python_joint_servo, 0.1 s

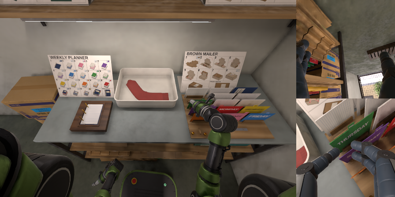R joints 9 -8 141 34 -76 101, 525 -246 951, 70 -21 -68, -42 -90 -15, 21, tips 0 -19 145, 12 18 147, -12 18 146. L joints 2 -22 69 -42 -88 -1, 159 365 461, 9 49 -87, -89 44 16, 126, tips 0 75 145, 12 -74 147, -12 -74 147. Torso joints 524. Base. Head 6 53. Camera 105 8 1522, 60 6 -80, 10 -100 0
right.servo_j([0.159, -0.142, 2.455, 0.585, -1.321, 1.760])
right.gripper.move(0.021)
right.move_thumb(0.000, -0.019, 0.145)
right.move_index(0.012, 0.018, 0.147)
right.move_middle(-0.012, 0.018, 0.146)
left.servo_j([0.029, -0.377, 1.198, -0.736, -1.539, -0.023])
left.gripper.move(0.126)
left.move_thumb(0.000, 0.075, 0.145)
left.move_index(0.012, -0.074, 0.147)
left.move_middle(-0.012, -0.074, 0.147)
torso.move(0.524)
base.move(0.000, 0.000, 0.000)
head.move(0.099, 0.919)

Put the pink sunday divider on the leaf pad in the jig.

right.servo_j([0.309, -0.015, 2.429, 0.554, -1.498, 2.019])
right.move_index(0.012, 0.019, 0.147)
head.move(0.097, 0.919)
